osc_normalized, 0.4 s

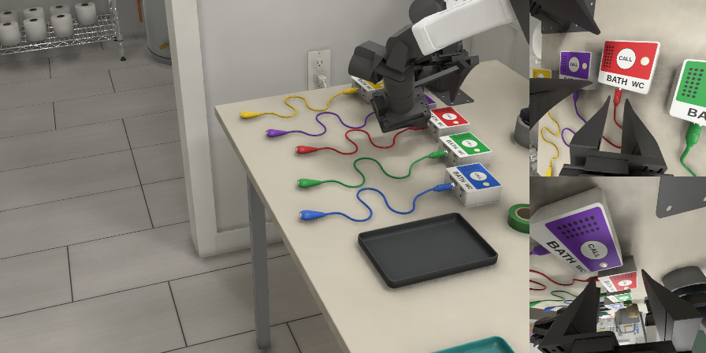R 160 -153 52, 2 48 -88, -100 4 0, 75. L 222 -95 45, -31 -44 -84, 3 88 -47, 24. Camera 880 1035 716, -23 -81 -53, -96 29 -3

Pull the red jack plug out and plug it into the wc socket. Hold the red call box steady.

[0.004, 0.015, -0.009, 0.002, -0.008, 0.010, -1.00, -0.006, -0.003, -0.010, 0.000, 0.000, 0.000, 0.35]
